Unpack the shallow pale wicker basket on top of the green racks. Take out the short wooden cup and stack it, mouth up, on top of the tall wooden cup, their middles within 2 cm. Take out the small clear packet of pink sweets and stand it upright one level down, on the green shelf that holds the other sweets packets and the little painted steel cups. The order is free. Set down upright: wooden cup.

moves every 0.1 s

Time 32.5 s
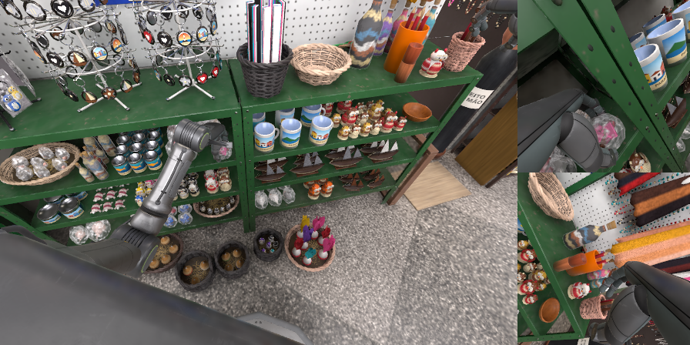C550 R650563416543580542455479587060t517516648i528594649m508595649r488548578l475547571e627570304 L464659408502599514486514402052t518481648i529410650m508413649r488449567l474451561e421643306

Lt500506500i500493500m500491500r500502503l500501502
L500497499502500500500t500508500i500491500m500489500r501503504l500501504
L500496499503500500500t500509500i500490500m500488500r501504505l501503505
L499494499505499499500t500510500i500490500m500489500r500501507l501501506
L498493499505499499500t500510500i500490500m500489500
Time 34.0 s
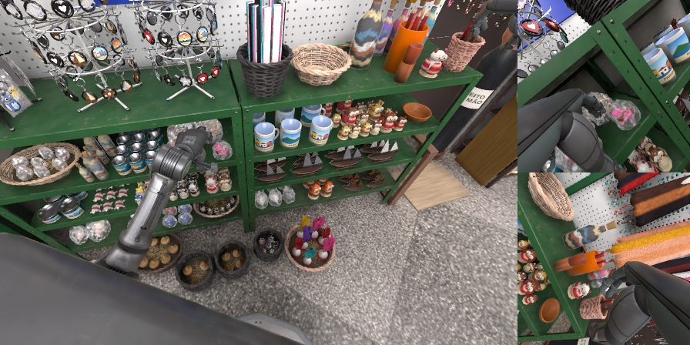C550 R650563416543580542455479587060t517516648i528594649m508595649r488548578l475547571e627570304 L452650394497593537490537408100t518504648i529385650m508385650r488452578l474454571e412649285

L511490467502503497500
L514489468502503496500
L515487469503503496500
L513485469504503496500
L509484468506503496500
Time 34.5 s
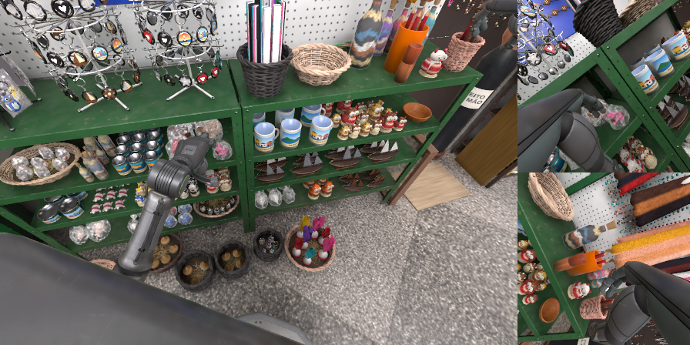C550 R650563416543580542455479587060t517516648i528594649m508595649r488548578l475547571e627570304 L458646383503591541488541410100t518504648i529385650m508385650r488452578l474454571e416653274

L504483466507502497500
L502483463
L501483461
L501487471
hold
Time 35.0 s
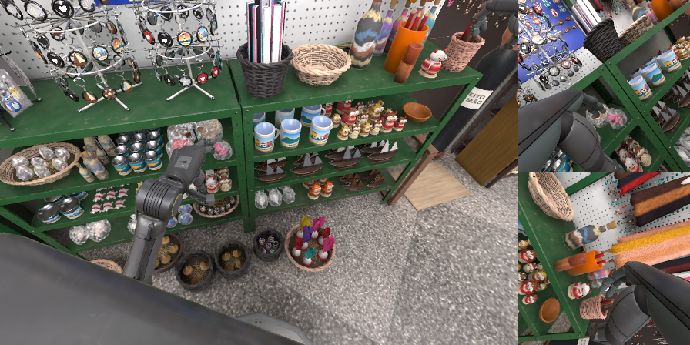C550 R650563416543580542455479587060t517516648i528594649m508595649r488548578l475547571e627570305 L459639368506588547488547413100t518504648i529385650m508385650r488452578l474454571e421655260

hold
L500500498
L500500499
hold
hold
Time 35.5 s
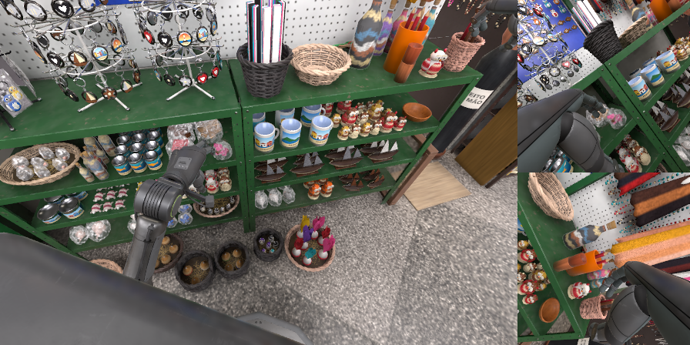C550 R650563416543580542455479587060t517516648i528594649m508595649r488548578l475547571e627570305 L459639368506588546488547413100t518504648i529385650m508385650r488452578l474454571e421655259

hold
hold
hold
hold
hold
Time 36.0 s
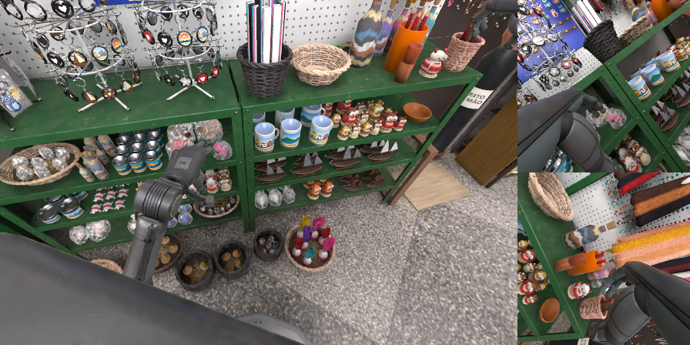C550 R650563416543580542455479587060t517516648i528594649m508595649r488548578l475547571e627570305 L459639368506588546488547412100t518504648i529385650m508385650r488452578l474454571e421655260

done
